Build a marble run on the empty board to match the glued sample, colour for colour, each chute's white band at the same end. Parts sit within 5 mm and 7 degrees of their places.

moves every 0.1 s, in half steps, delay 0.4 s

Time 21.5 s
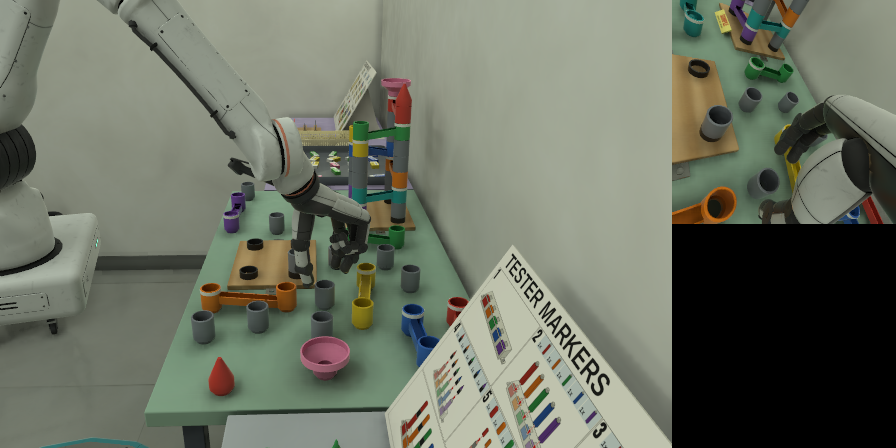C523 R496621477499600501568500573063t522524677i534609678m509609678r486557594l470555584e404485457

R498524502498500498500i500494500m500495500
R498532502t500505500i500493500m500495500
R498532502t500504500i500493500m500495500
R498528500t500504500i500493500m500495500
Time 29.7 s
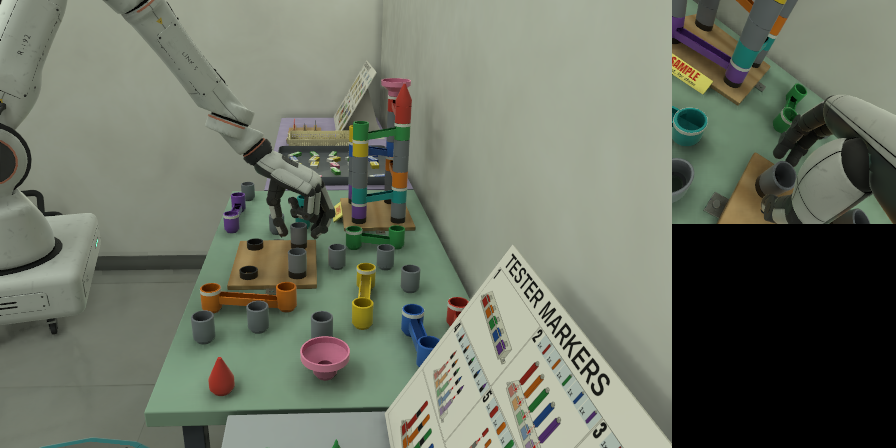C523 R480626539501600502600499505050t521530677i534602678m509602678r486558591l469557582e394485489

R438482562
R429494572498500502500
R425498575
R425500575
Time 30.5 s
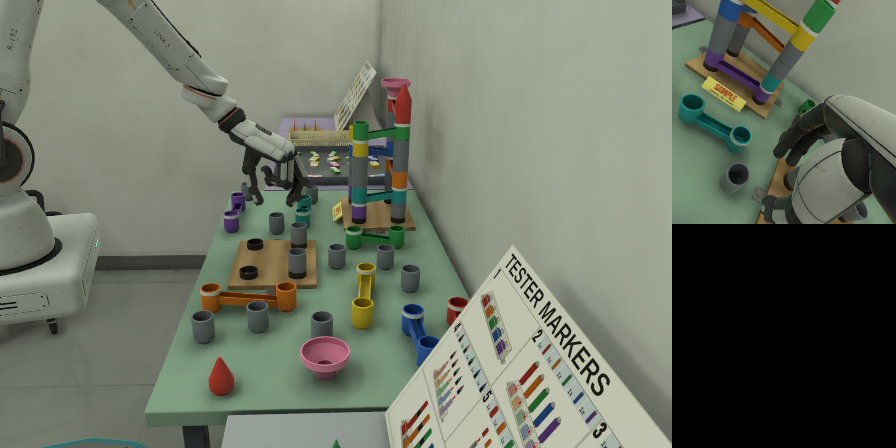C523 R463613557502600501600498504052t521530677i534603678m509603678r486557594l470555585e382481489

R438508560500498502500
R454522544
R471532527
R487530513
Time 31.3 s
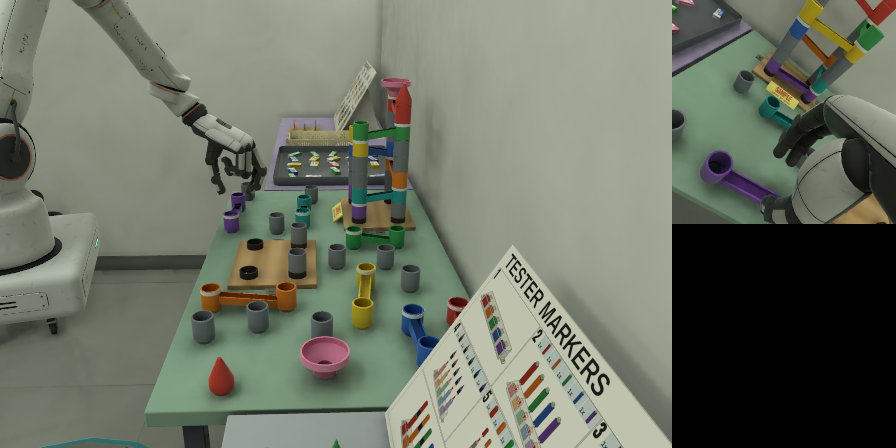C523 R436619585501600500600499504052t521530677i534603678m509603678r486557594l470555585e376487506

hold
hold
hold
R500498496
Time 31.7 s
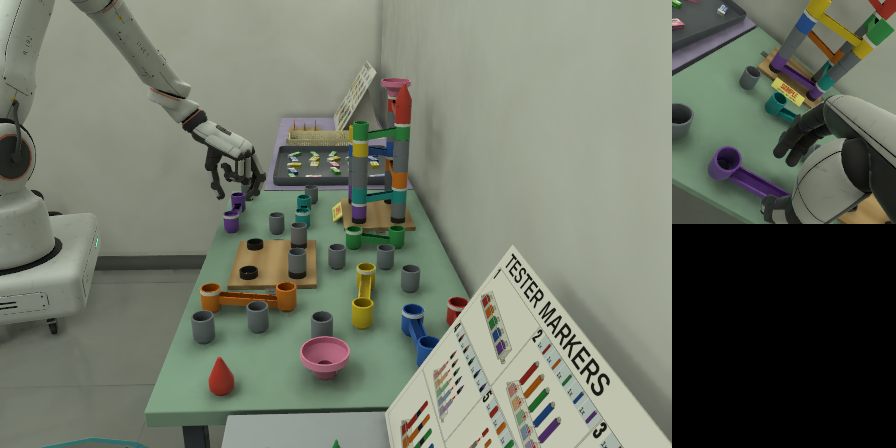C523 R436621585500600500600500504052t521530677i534603678m509603678r486557594l470555585e376488507

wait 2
R500502498t500502500m500499500
R498514498500502500500t500506500i500495500m500494500
R496530498
R496540500t500506500i500495500m500494500
R498542498t500505500i500495500m500494500
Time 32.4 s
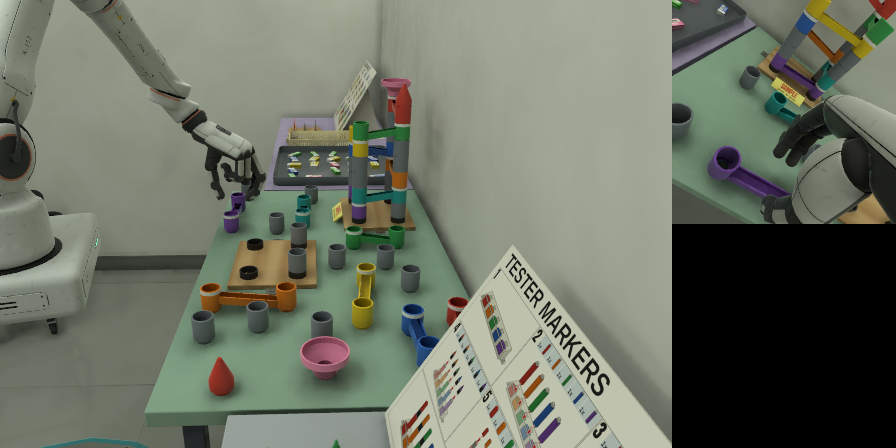C523 R436621585500600500600500504052t521530677i534603678m509603678r486557594l470555585e376487506

R498538498t500505500m500494500
R498530498t500505500i500495500m500494500
R500520498t500505500i500495500m500494500
R500510498t500505500i500495500m500494500
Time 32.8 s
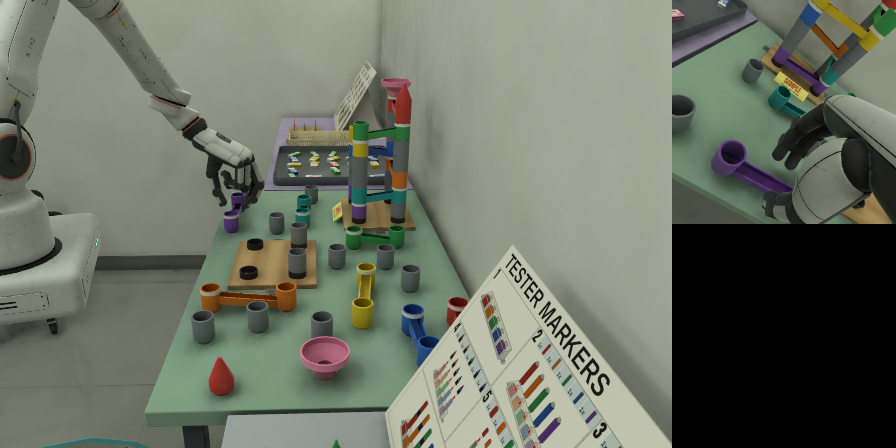C523 R436628585500600500600500503038t522537677i534597678m509596678r486557594l470555585e378491511

Rt500505500i500495500m500494500
Rt500505500i500495500m500494500
Rt500500499i500495500m500500499
Ri500495500m500500499
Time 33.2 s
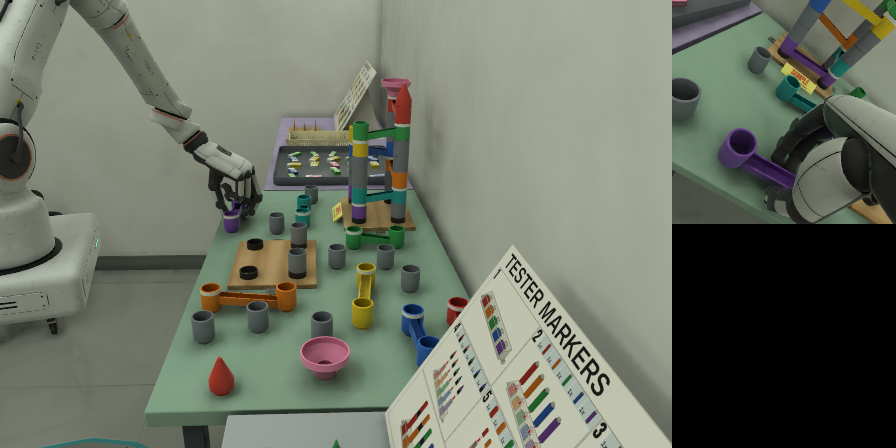C523 R436635585500600500600500503025t522543677i534591678m509588678r486557594l470555585e379493514

Rt500505499i500499500m500497499
Rt500511498i499499499m500494498r500500499l500501499
Rt501517496i499496498m500492497r500500496l501500496
Rt501518495i499493497m499490496l501501496
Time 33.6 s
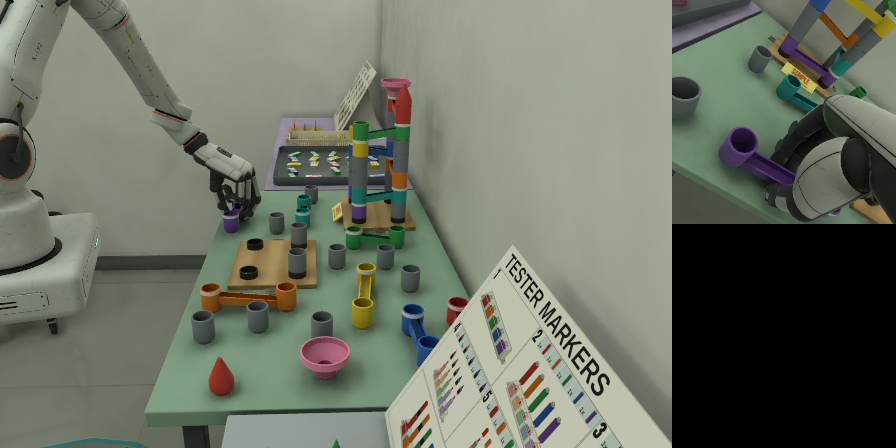C523 R436635585500600500600500503019t522544677i534585678m509585679r486557594l470555585e379493514

Rr500500496l501501496
Rr500500496l501501496
R498496498r500500496
R498478498r500501496l500501497
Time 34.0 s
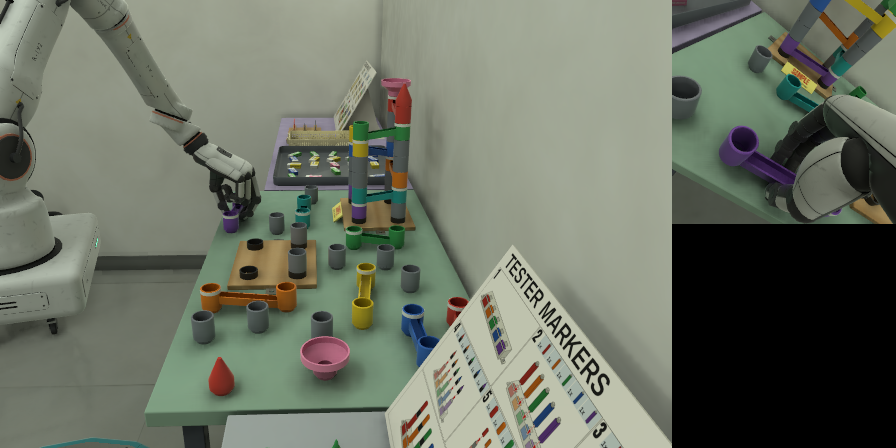C523 R435635585500600500600500503017t522546677i534585678m509584678r486557591l470556582e379493514

R501460494r500501496l500501497
R506446476
R515446451r499501497l500501497
R525458426
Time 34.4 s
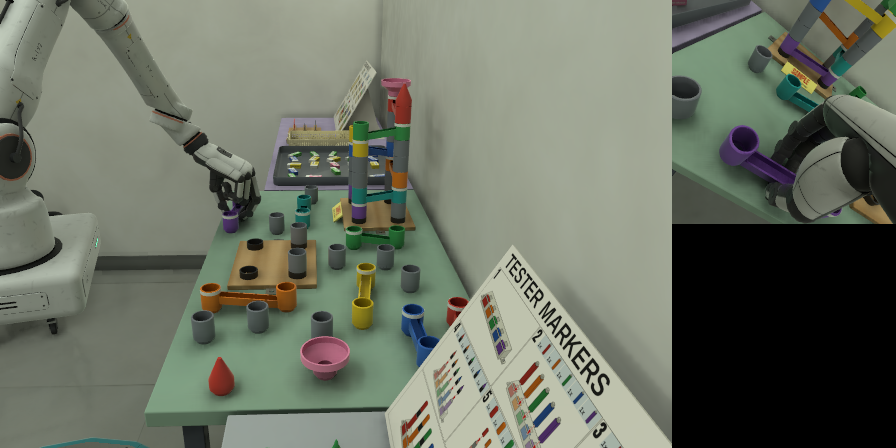C523 R435635585500600500600500503017t522546677i534585677m509584678r486557586l470557578e379493514

R531476405500498500500r499502498l500501498
R532488397
R534490395
R534488395498500500500r500502499
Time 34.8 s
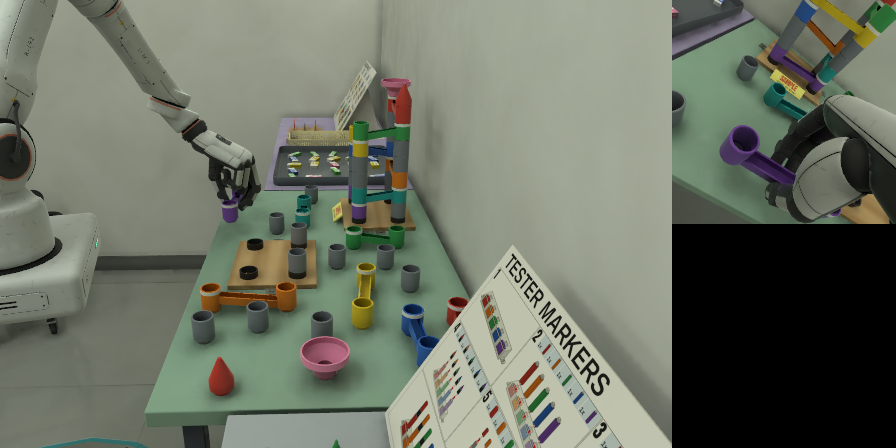C523 R438623578501600501600499504017t522546677i534585677m509584678r486558582l470558574e377485502

R532488397498498498500
R532488397
R534490395
R531494403498500498500
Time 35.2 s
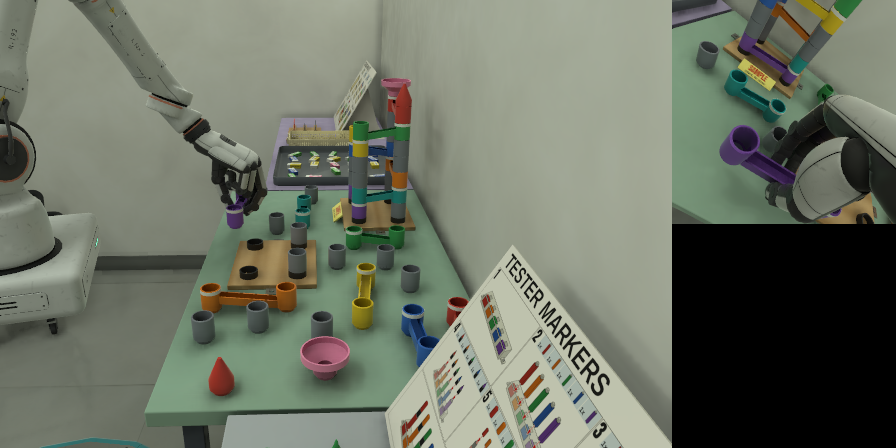C523 R445621556500600501600500505017t522546677i534585677m509584678r486560580l469559572e376479487

R529500410
R523516432
R514530455
R506532478498500498500
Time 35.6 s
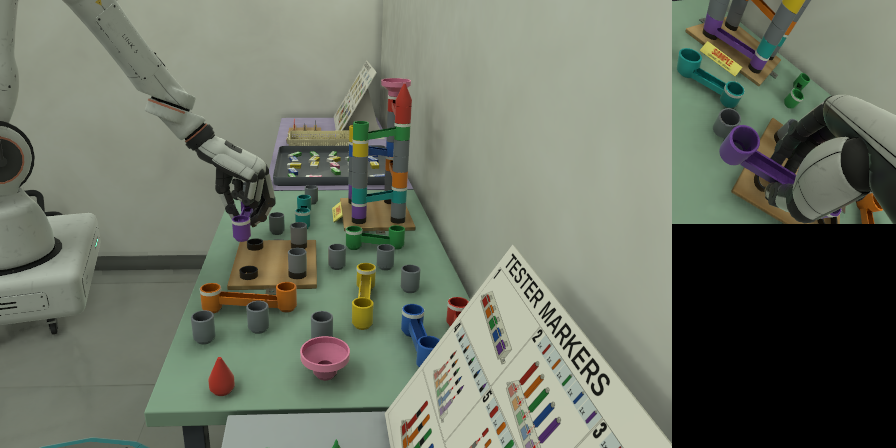C523 R452619533501600501600499506017t522546677i534585677m509584678r486561580l469559572e374476475

R501524494
R498512500
hold
hold
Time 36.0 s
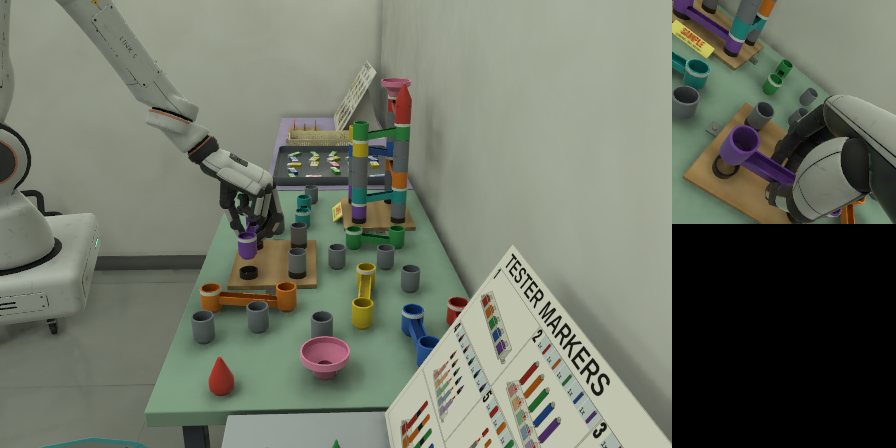C523 R456623520501600500600499507017t522546677i534585677m509584678r486561580l469559572e376476475

R500504500498500502500
R500510502496498502500
R500512502498498502500
R500510498
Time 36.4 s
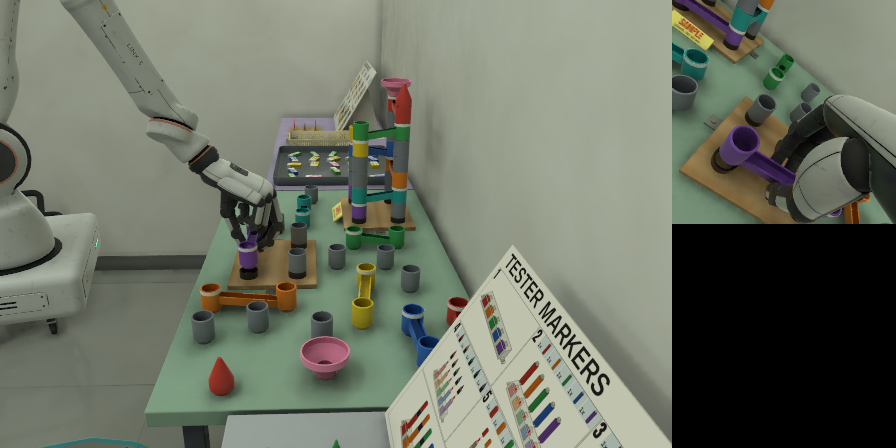C523 R456626520502600500600498507017t522546677i534585677m509584678r486561580l469559572e378476476

R500508496
R498508498
R498508498
R500510498
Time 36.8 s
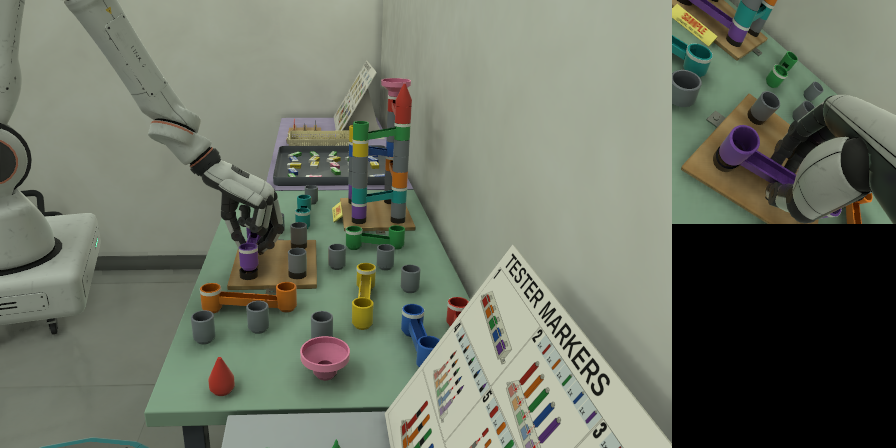C523 R456628520500600498600500508017t522546677i534585677m509584678r486561580l469559572e380477478

R500508498
R500510498
hold
hold
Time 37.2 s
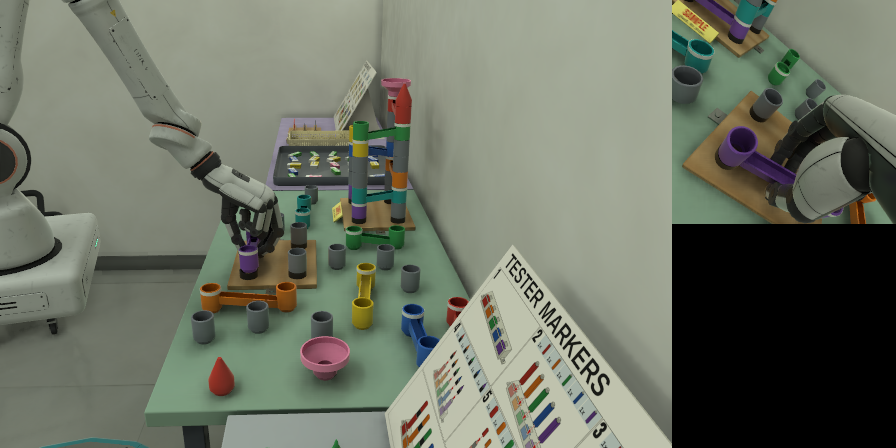C523 R456630520500600498600500508017t522546677i534584677m509583678r486561580l469559572e381478479

hold
R500504498
R500500498
R500490498
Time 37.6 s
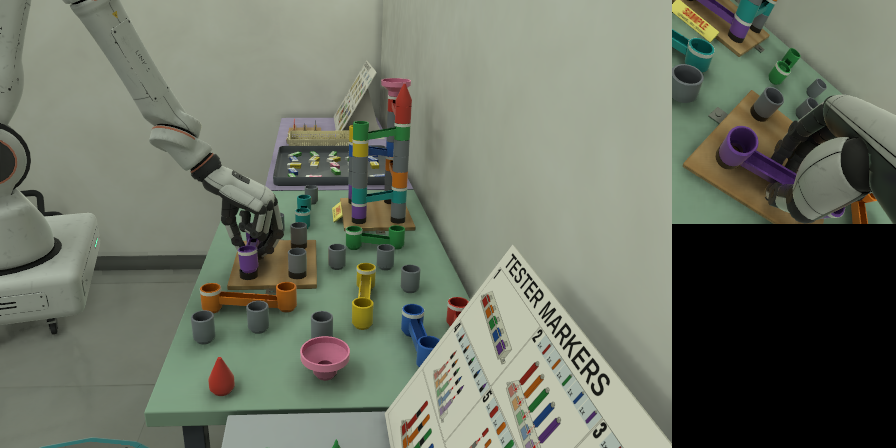C523 R456630520500600498600500508016t522546677i534584677m509582678r486561580l469559572e382478480

R498480498
R498478498
R498482500i499498500
R500488500
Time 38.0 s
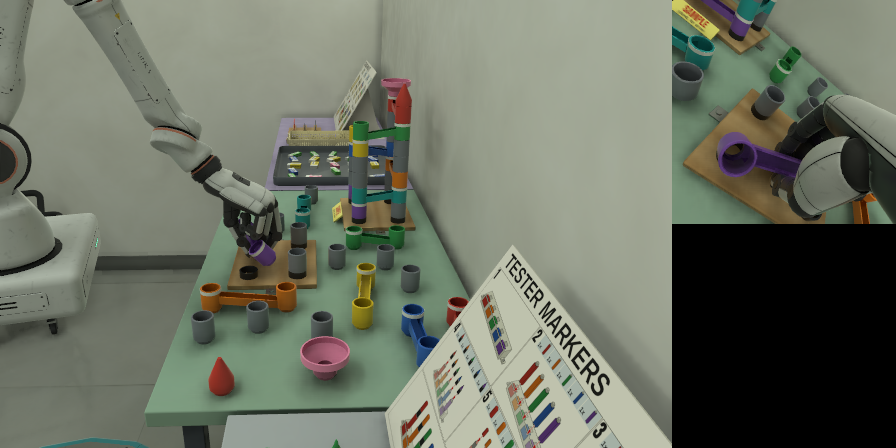C523 R456631520500600498600500508000t522561673i533579676m508575675r486561580l469559572e382478480

R500494498
R500496498t500503499i500497499m500498500
hold
hold
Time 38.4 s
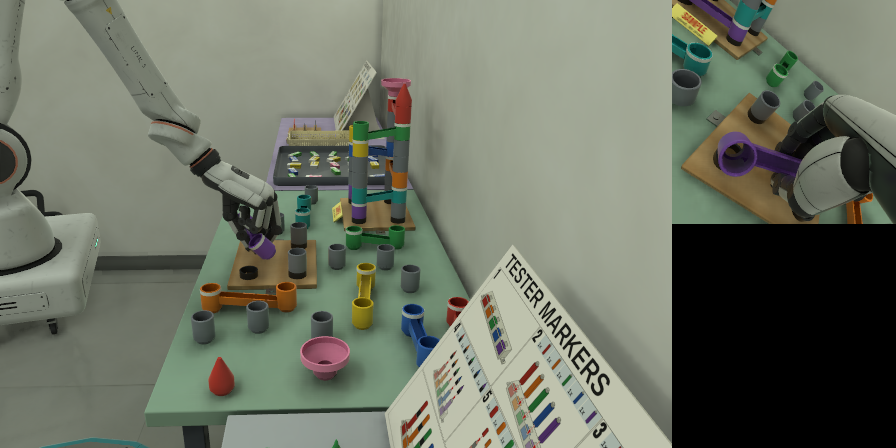C523 R456627520500600498600500508000t522561673i533579676m508575675r486561580l469559572e379477477

hold
R500492504
R499486510
R494484524500502502500
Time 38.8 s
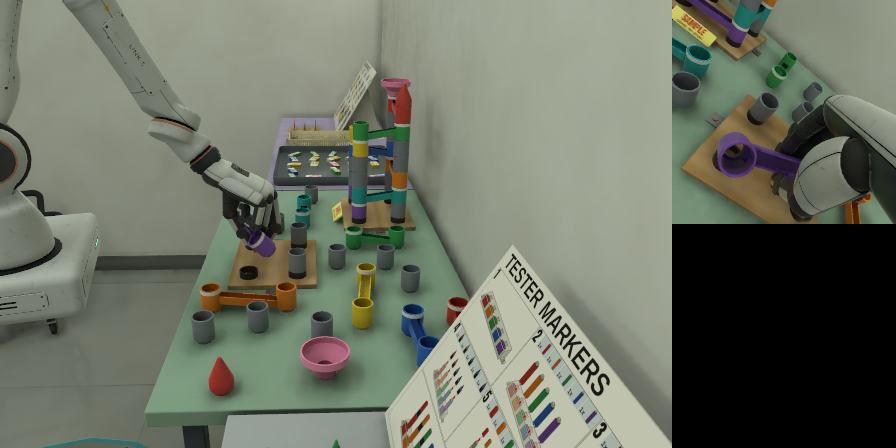C523 R456626520500600498600500508000t522561673i533578676m508575675r486561580l469559572e379477477

R491486535500504504500
R487488547499504506500
R485490555501504506500
R484492563501504506500
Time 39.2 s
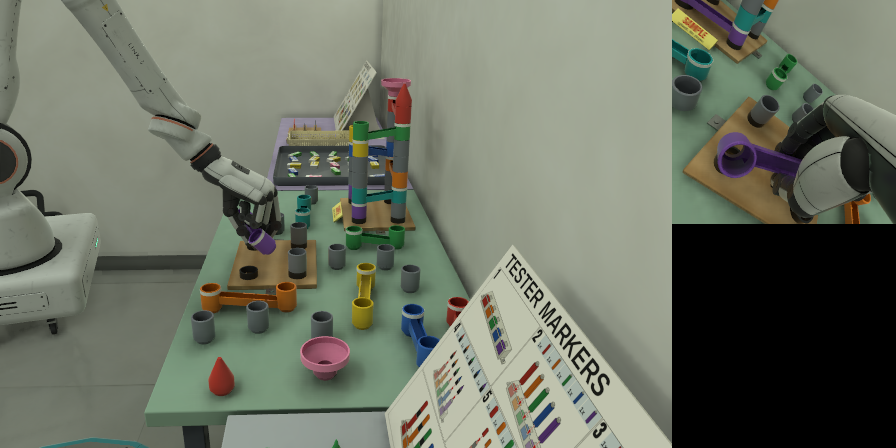C523 R456625522500600498600500508000t522561673i533578676m508575675r486561580l469559572e378477476

R483494569501504506500
R481498575501504508500
R481500577501506508500
R480502579501506508500
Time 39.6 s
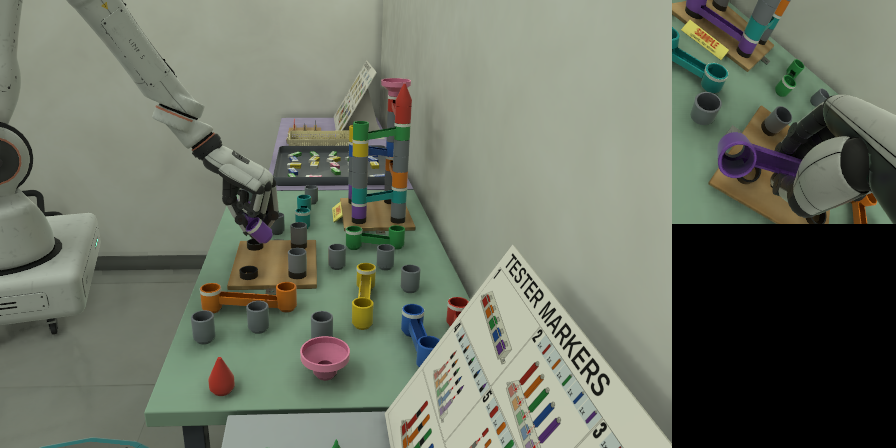C523 R453622533497600499600503504000t522561673i533578676m508575675r486561580l469559572e378477481

R480504580503506508500
R480506580503506508500
R480508579501504508500
R481512577501504508500
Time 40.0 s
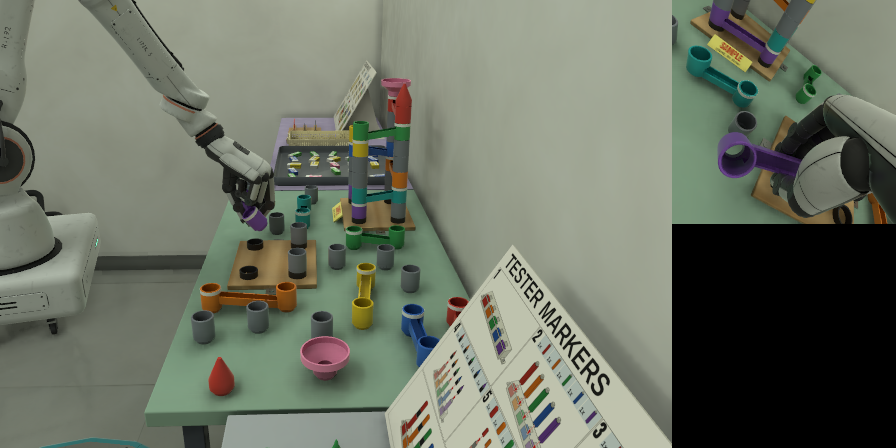C523 R449622548492600499600508500000t522561673i533578676m508575675r486561580l469559572e379480487

R483514571503504506500
R484514563503504506500
R485514557501504506500
R489516547502504504500
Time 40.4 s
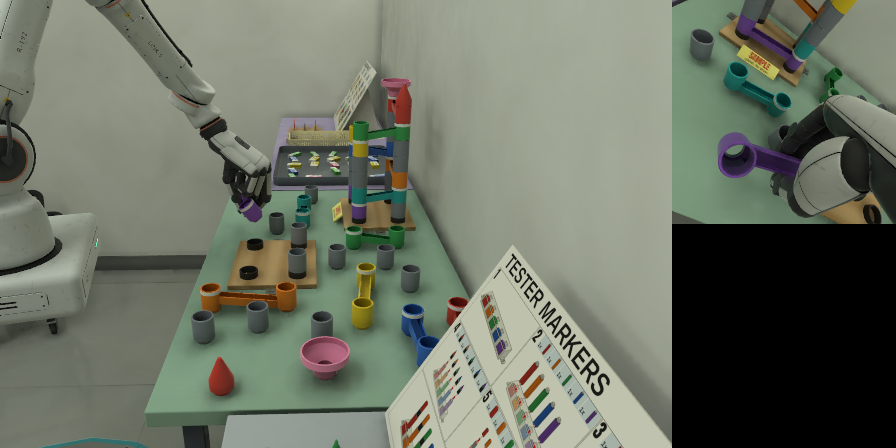C523 R444624569485599500599515495000t522561673i533578676m508575675r486561580l469559572e383486501

R490516537504502502500
R492516525504502502500
R495514516
R497508506
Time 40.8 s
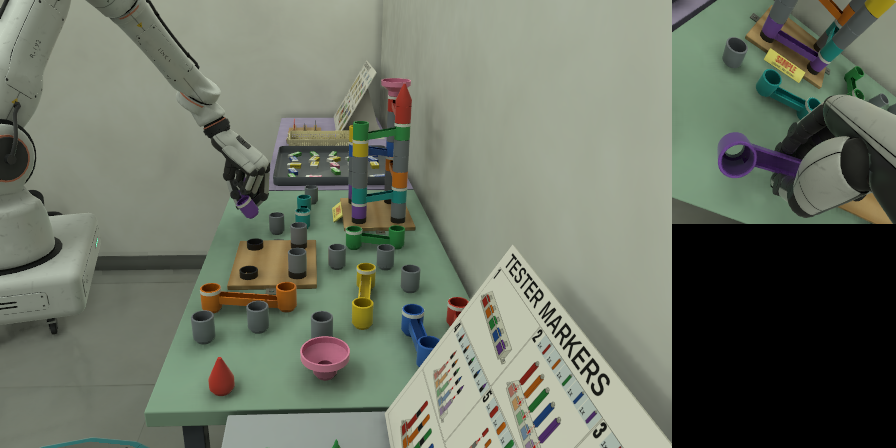C523 R441628583481598501598519492000t522561673i533578676m508575675r486561580l469559572e385492511

R500500500
hold
hold
R500508498496500500500
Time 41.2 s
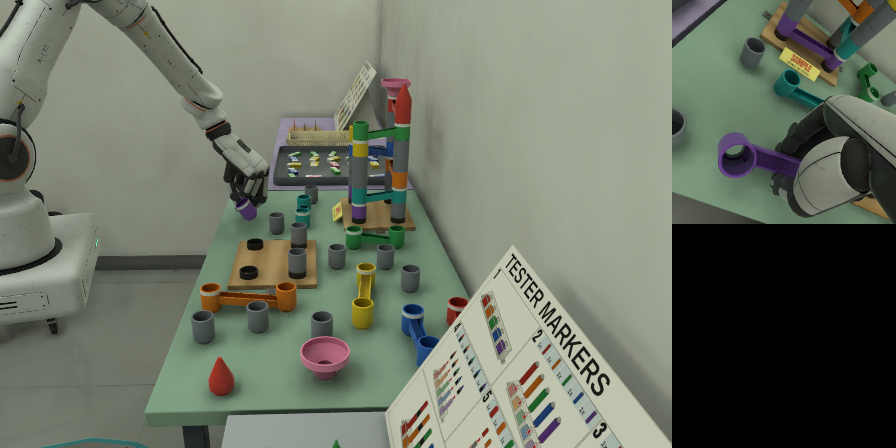C523 R439632588479598502597521491000t522561673i533578676m508575675r486561580l469559572e385495514

R500516498490500499500
R500518500490500497500
R500510500t501503500
R498504498498500500500
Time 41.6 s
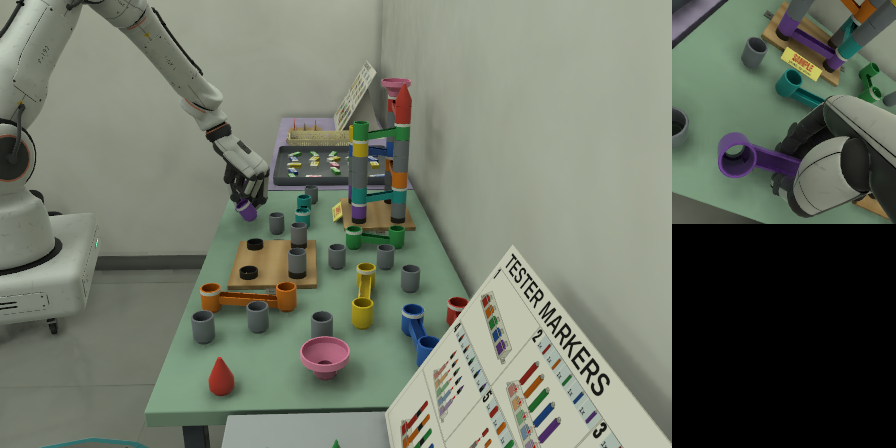C523 R439632588479598502597521491000t522561673i533578676m508575675r486561580l469559572e385495514

Rt501504499
Rt501505499i499497500m500498500
hold
Rt500503499i500498500
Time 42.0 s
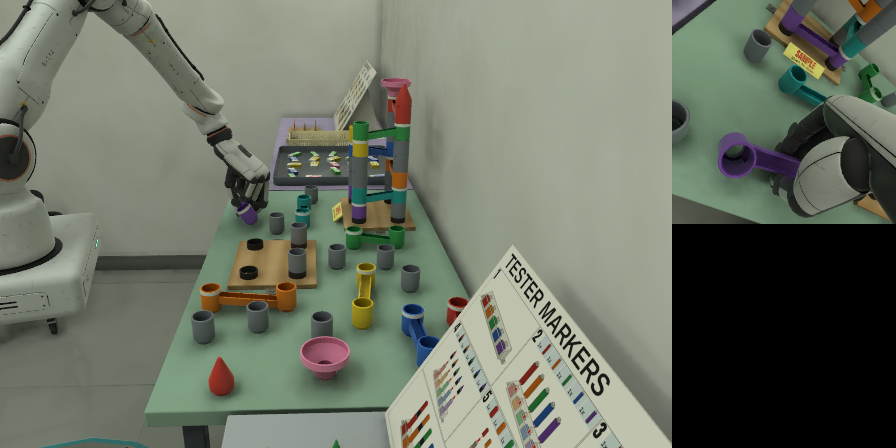C523 R440636588481598497598519490000t522560674i533578676m508575675r486561580l469559572e386499518

Rt500501499i500500499m500500499
Rt500499500i500501500m500501500
Rt500498500i500503500m500502500
Rt500498500i500503500m500503500
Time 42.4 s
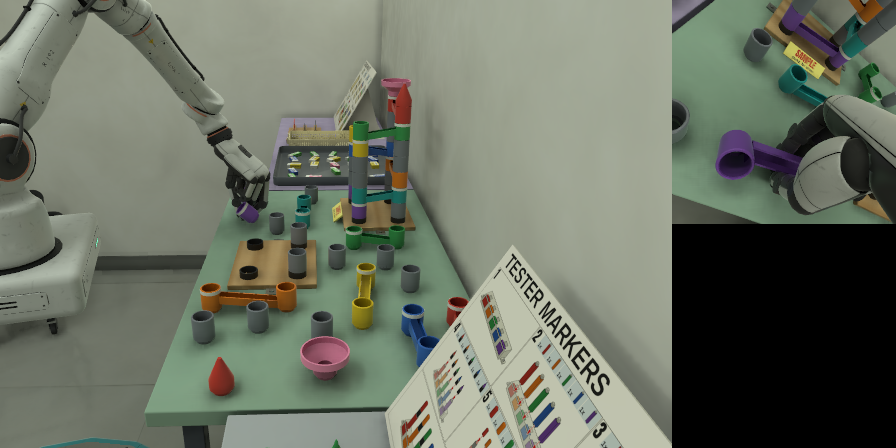C523 R440636588480598496598519489000t522561674i532577676m508574676r486561580l469559572e386499518

Rt500497500i501504500m500503500
Rt500493500i501509501m500508500r500499502l500499502
Rt500484502i501519502m500515501r500498506l501496504
Rt499482503i501524503m500516502r500498504l501498507
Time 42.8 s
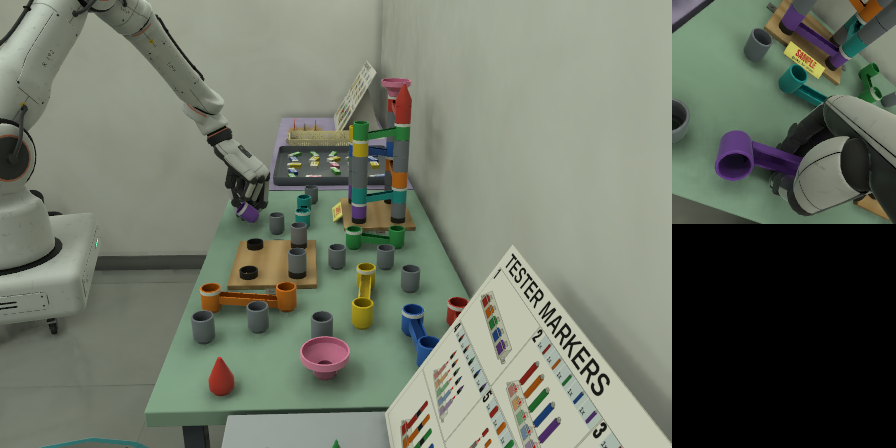C523 R440636588480598496598519490000t522559674i532578675m508576676r486561580l469559572e386499518

Rt499486502i501525503m500511502r500498509l501499505
Rt500492501i501522503m501505501l500500503
Ri501519503r500499507l500500502
Rt500498500i501517503m500501500l500500502
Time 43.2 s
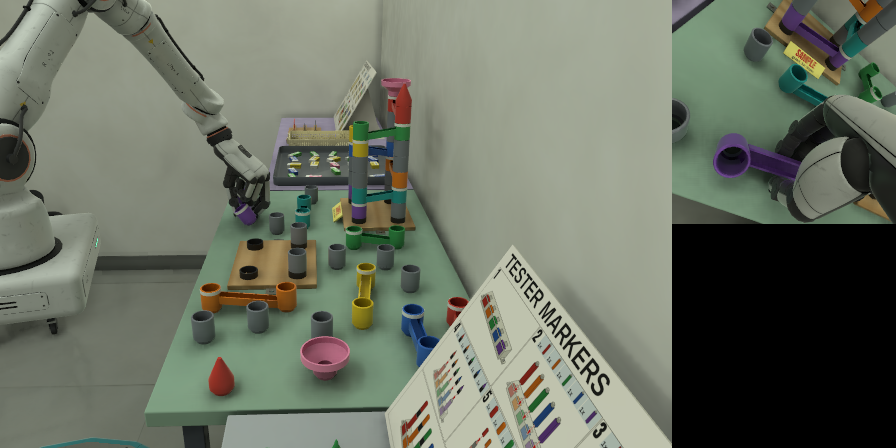C523 R440636588480598496598519490012t522551674i533584675m508585676r486559583l469557574e386499518

Rl501500502
Ri502516503l501500502
Rl500500503
R501510494l500500502
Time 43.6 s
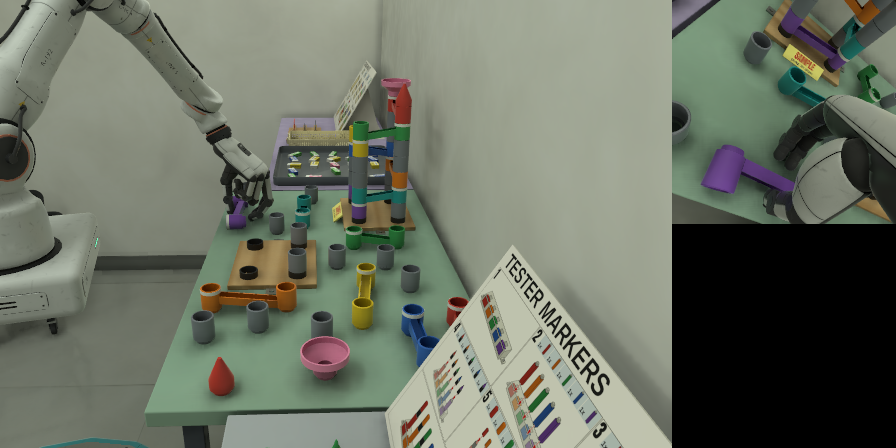C523 R439634589481598497598519490039t522537677i533599676m509596678r486557592l469556580e386498518

R501510494i502514502l500500502
Ri502513502
R503510494498500500500
R505510494498500498500i502512502
R507510495498500496500
R507512493499500492500i502510501
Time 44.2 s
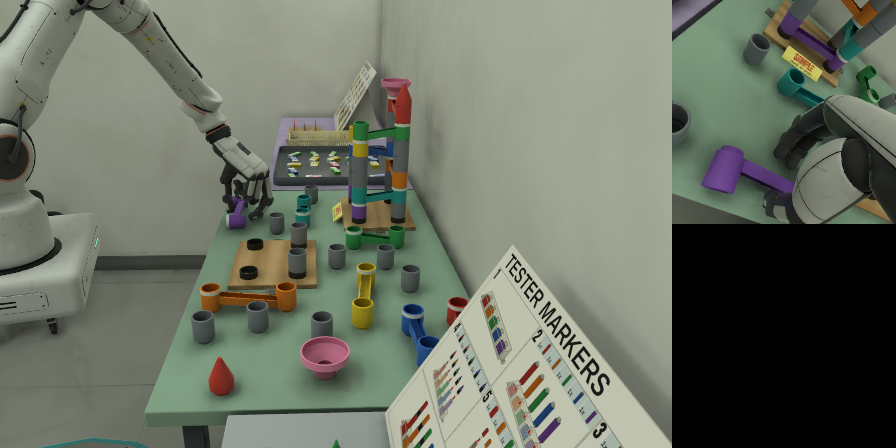C523 R440634589482598497598518490042t521536676i533602678m509597678r486557594l469556584e385498517

R507512493501500490500i502509501
R507510493501500490500i501508501
R509510493501500488500i500506501
R507508495501500488500i500503500
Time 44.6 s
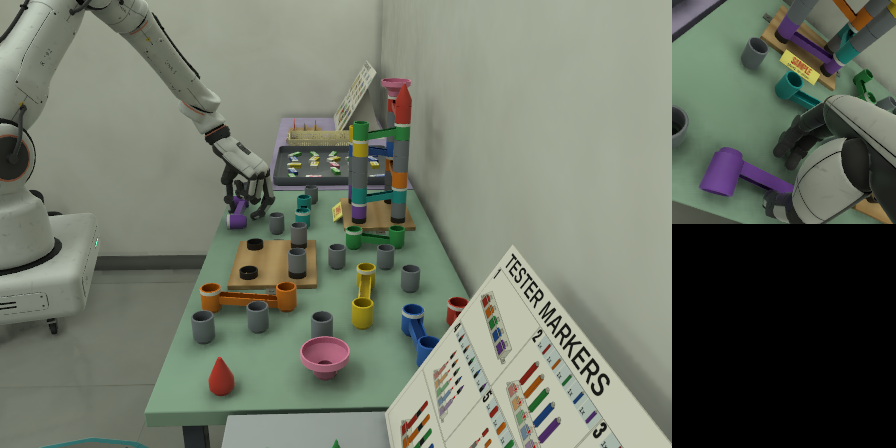C523 R441634589486599497599514490043t521536676i534604679m509597678r486557594l469556585e385498517

R505504494503500492500i500501500
R504502496503500494500i500499500
Ri499498500
Ri499496499
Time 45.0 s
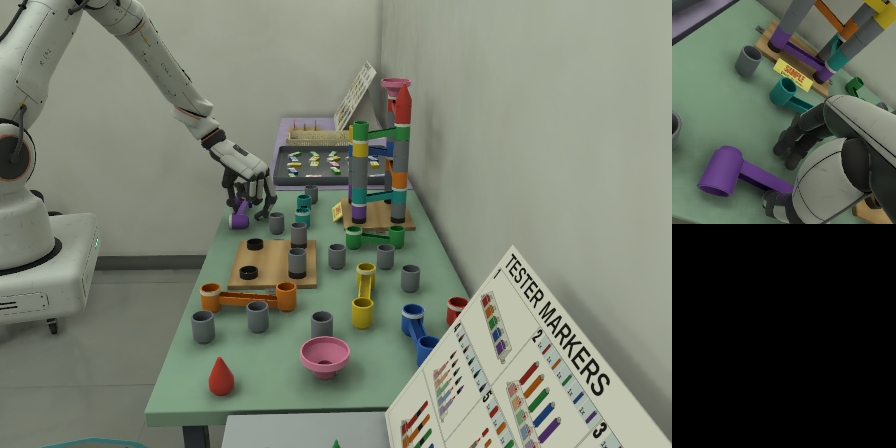C523 R443635588496600499599504491045t521536676i535607679m509597678r486557594l469556585e384498518

Ri499495499
Ri499495499
Rt500502500i500496500m500497500
R494496497500498498500t500504500i500494500m500495500
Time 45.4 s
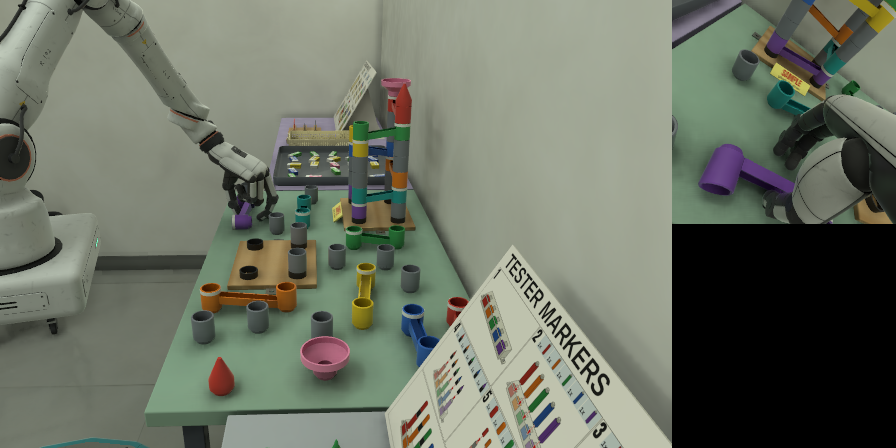C523 R444635588500600500600500491045t521536676i534607679m509597678r486557594l469556585e383498518

R490496499500494498500i500495500m500495500
R488494501500492500500t500504500i500494500m500495500
R488494501500492500500t500503500i500494500m500495500
R492496501500494500500t500503500i500494500m500495500
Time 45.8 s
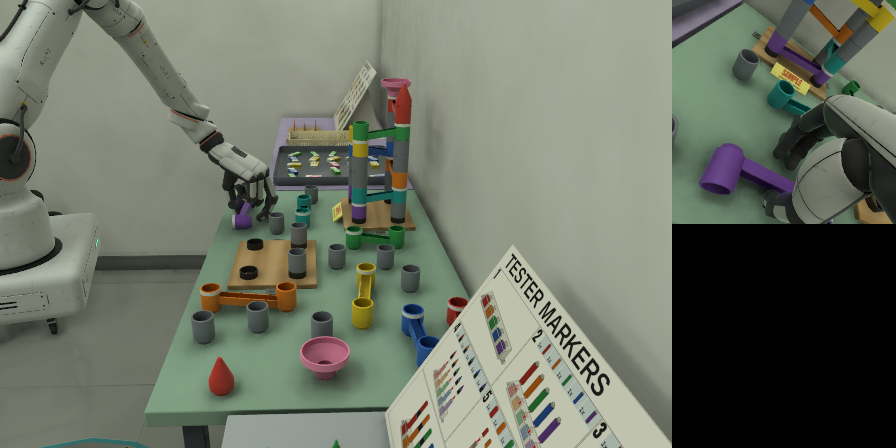C523 R444635588500600500600500491038t522538676i534599678m509594678r486557594l469556585e383498518

R496496500t500504500i500494500m500495500
R498498500i500494500m500495500
R498498498t500504500i500494500m500495500
Rt500504500i500494500m500495500
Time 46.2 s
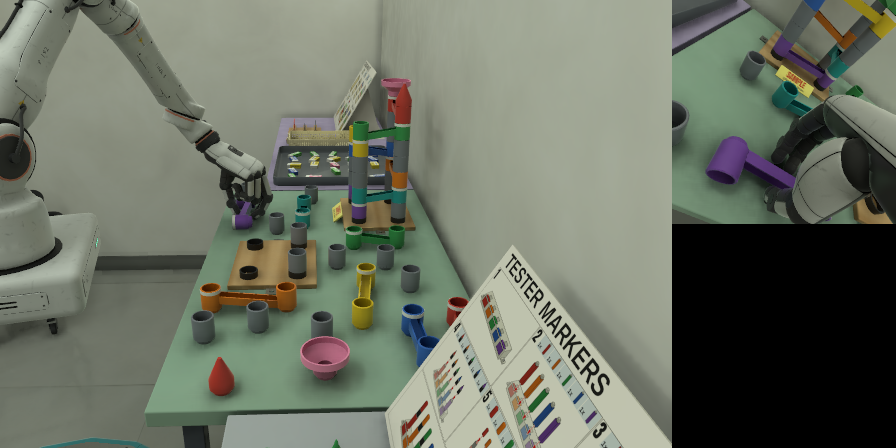C523 R442635588500600500600500497026t522542676i534591678m509587678r486557594l469556585e382497517

Rt499504500i500494500m500495500
Rt499504500i500494500m500494500
Rt500499500i500494499m500499499
Rt500499500i500493499
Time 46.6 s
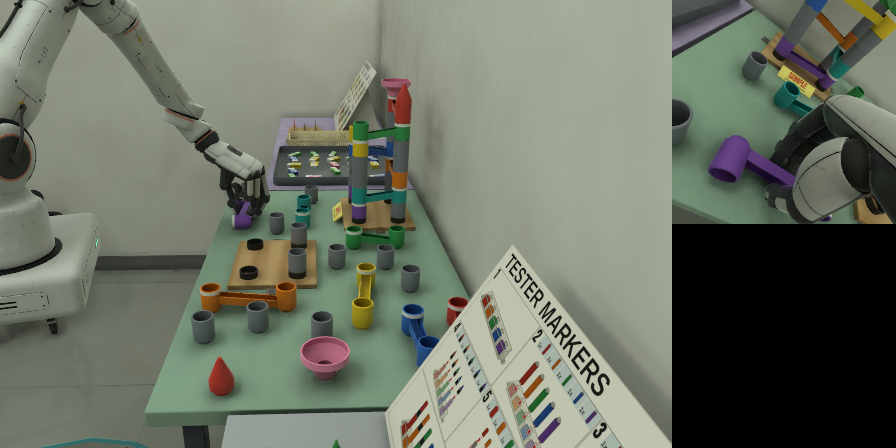C523 R441635589500600500600500497014t522547677i534584678m509581678r486557594l469556585e382496517

Rt500507498i499497499m500496498r500500499l501500499
Rt501515496i499497498m500493498r500500496l501500496
Rt502519494i498495497m500492497
Rr500500496l501501496
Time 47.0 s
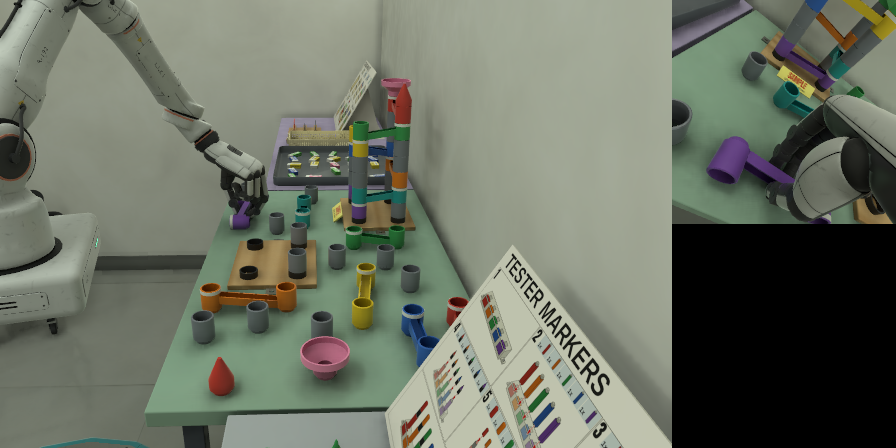C523 R441635589500600500600500497010t521547677i534578678m509579678r486557594l469556585e382496517

R500494498t501515496i498493498r500500496l501501496
R502490498500504500500m499492496r500500496
R504488498500514500500r500501496l500501497
R504490500500522500500r500501496l500501497
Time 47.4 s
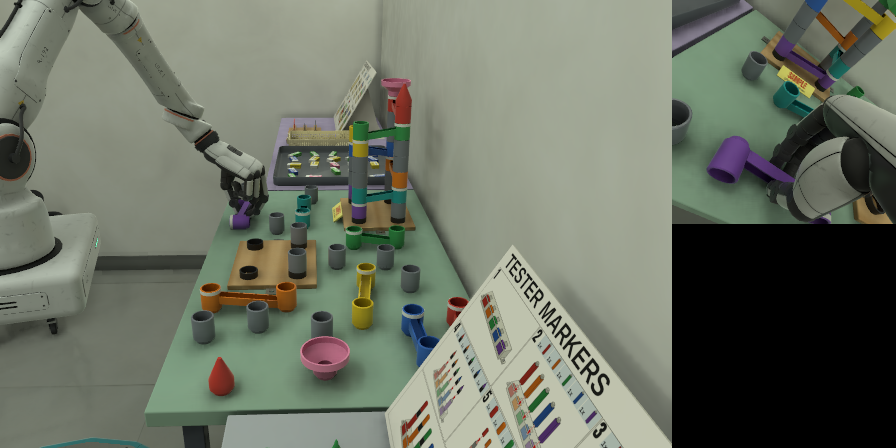C523 R441635589500600500600500497007t522550676i534578678m509578678r486557589l470556581e382496517

R506494503500528500500
R508494503500532500500r499501497l500501497
R508498503500536500500
R508498503500536500500r499502498l500501498
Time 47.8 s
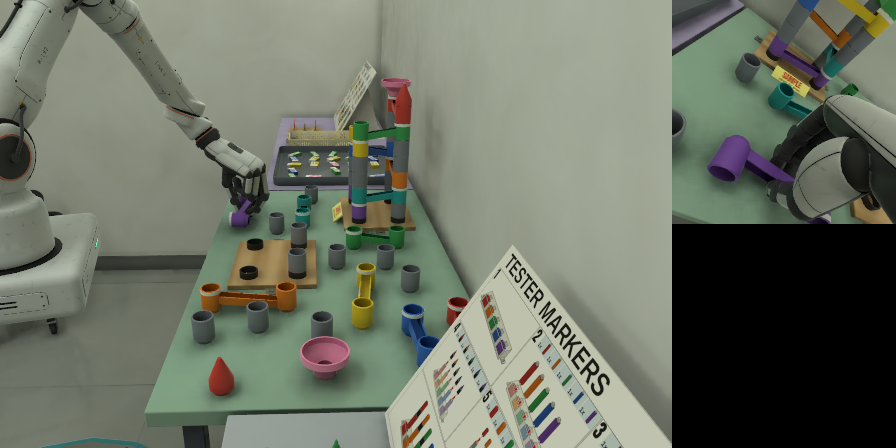C523 R442633589500600500599500487007t522550676i533578678m509578678r486558584l470558576e382497518

R508500503500536500500
R508500503500536500500
R508502503500534500500m499491496r500502498l500500499
R508504503500534500500
